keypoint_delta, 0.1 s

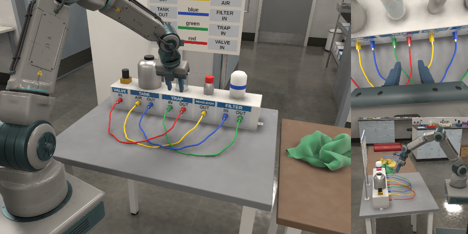R 4 421 1047, 13 91 39, 94 1 -33, 36. Base. Camera 1450, 0 46 89, 100 -1 0

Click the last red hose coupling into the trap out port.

done
